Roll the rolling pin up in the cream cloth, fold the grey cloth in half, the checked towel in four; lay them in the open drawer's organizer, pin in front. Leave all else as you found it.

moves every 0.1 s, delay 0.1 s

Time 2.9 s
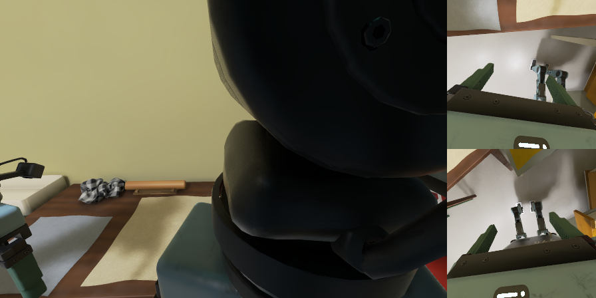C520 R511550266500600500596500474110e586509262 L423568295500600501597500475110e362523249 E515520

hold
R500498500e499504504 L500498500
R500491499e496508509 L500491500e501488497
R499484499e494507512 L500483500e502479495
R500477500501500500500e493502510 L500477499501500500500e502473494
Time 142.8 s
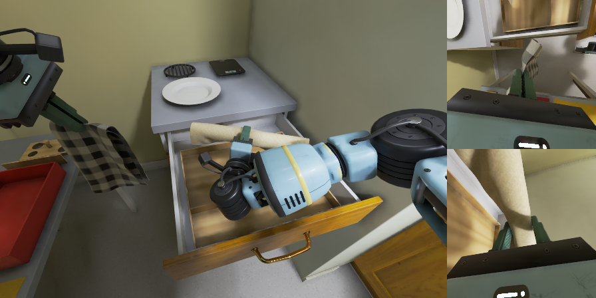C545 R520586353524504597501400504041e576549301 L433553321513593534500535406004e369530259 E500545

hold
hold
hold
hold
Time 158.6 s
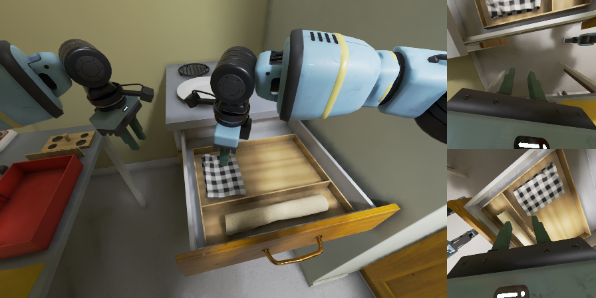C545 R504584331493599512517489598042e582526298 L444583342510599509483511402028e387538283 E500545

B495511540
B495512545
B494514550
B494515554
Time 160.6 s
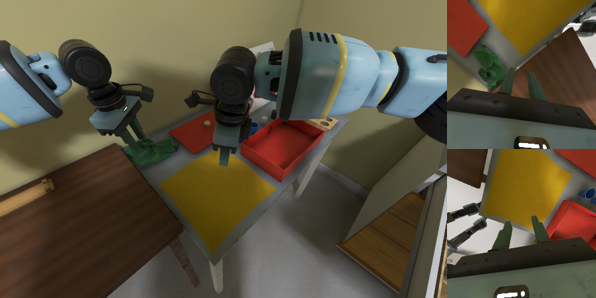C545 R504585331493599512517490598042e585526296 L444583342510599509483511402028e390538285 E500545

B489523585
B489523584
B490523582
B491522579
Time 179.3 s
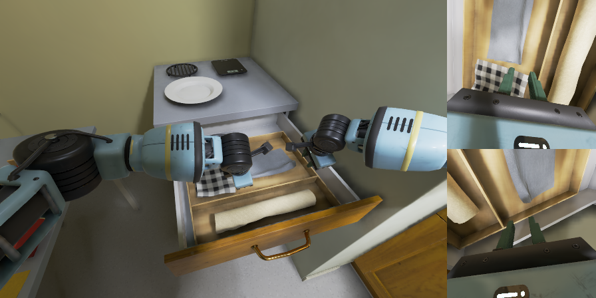C545 R578618357514591540476464590030e618544283 L516617341515590540524536410030e435558300 E500545

R494470469495499501500 L476469468495500501500
R493467470495499501500 L476467468495500500500
R493468470495499501500 L476468468495499500500
R493468470495500501500 L476468468495499500500
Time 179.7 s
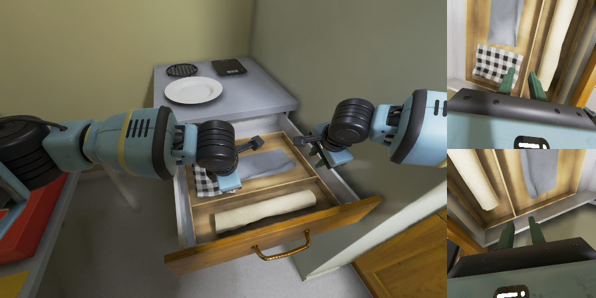C545 R575604344512593534475470592030e625536277 L506603327515593535525530408030e423550299 E500545

R493468470495500502500e507483489 L477468468495500501500
R493468471495499502500 L477468468495500501500
R493469472495499501500 L477468469496500500500
R494472473495499501500 L479472471496500500500e480482492
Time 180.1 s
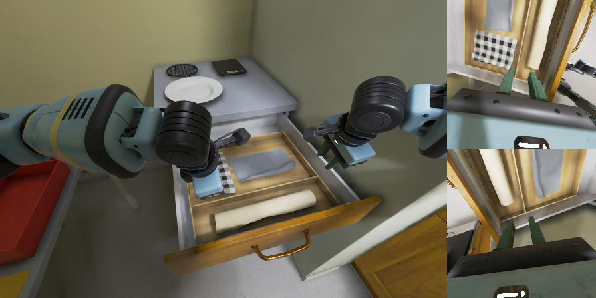C545 R572590332509596528474475593030e628530272 L496589313515595529525525406030e412543297 E500545

R495479480 L484479478496500500500
R497486487498500501500 L490486486
R499494494 L495493494
hold
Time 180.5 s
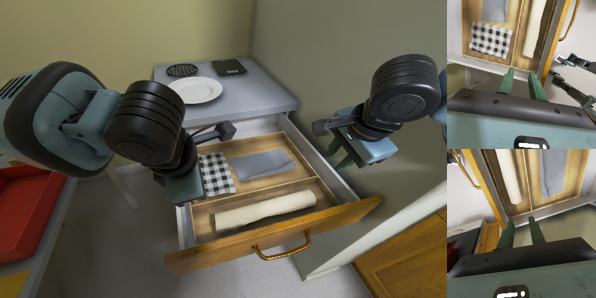C545 R570582324508597524474479594030e630527269 L490581304515595526525521406030e405537294 E500545

R500500501
hold
hold
hold
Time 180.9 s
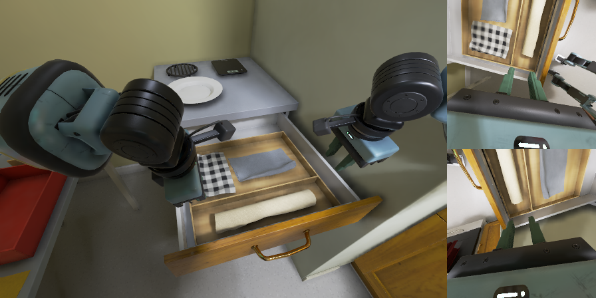C545 R570582324508597524474479594030e630526269 L490581304515596525525521406030e405537293 E500545

hold
hold
hold
hold
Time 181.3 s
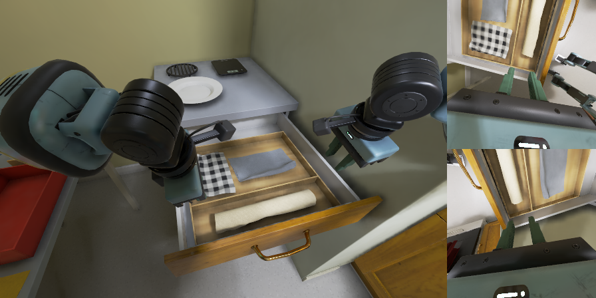C545 R570582324508597524474479594030e630526269 L490581304515596525525521406030e405537293 E500545

hold
hold
hold
hold
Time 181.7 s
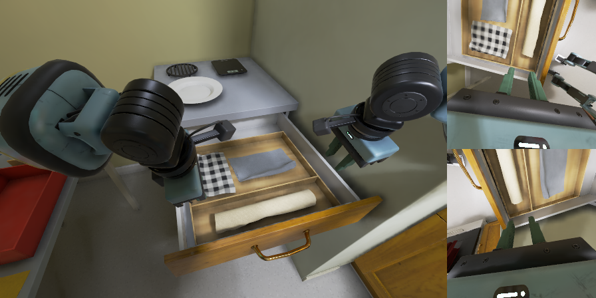C545 R570582324508597524474479594030e630526269 L490581304515596525525521406030e405537293 E500545

done
